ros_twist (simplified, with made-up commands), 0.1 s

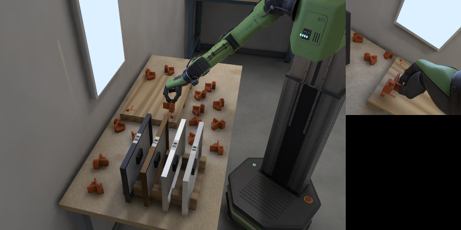R 415 -426 113, 11 -3 -99, 51 -86 8, 2, tips 15 39 124, 24 55 125, 5 56 125, -10 43 56. Base. Camera 1201 396 972, -53 -55 -64, -72 70 0

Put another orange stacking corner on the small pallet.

twist: {linear: {x: 0.004, y: -0.004, z: -0.076}, angular: {x: 0.08, y: 0.01, z: 0.05}}
gripper: {position: 0.000}
thumb: {thumb_x: 0.000, thumb_y: 0.000, thumb_z: 0.000}
index: {index_x: 0.000, index_y: 0.000, index_z: 0.000}
middle: {middle_x: 0.000, middle_y: 0.000, middle_z: 0.000}
ring: {ring_x: 0.000, ring_y: 0.000, ring_z: 0.000}
cmd_vel: {linear: {x: 0.000, y: 0.000}, angular: {z: 0.00}}
